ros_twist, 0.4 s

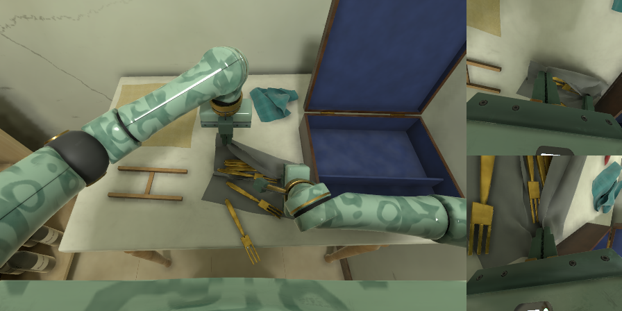R 395 -138 27, 64 -1 -77, 77 -1 64, 2. L 477 17 96, 1 1 -100, 0 -100 -1, 2. Base. Head 0 58. Camera 133 0 566, 53 0 -85, 0 -100 0

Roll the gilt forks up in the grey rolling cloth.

right_twist: {linear: {x: 0.008, y: -0.003, z: 0.034}, angular: {x: 0.00, y: 0.09, z: 0.00}}
right_gripper: {position: 0.003}
left_twist: {linear: {x: 0.000, y: 0.000, z: 0.000}, angular: {x: 0.00, y: 0.00, z: 0.00}}
left_gripper: {position: 0.003}
cmd_vel: {linear: {x: 0.000, y: 0.000}, angular: {z: 0.000}}
head: {pan: 0.00, tilt: 0.00}
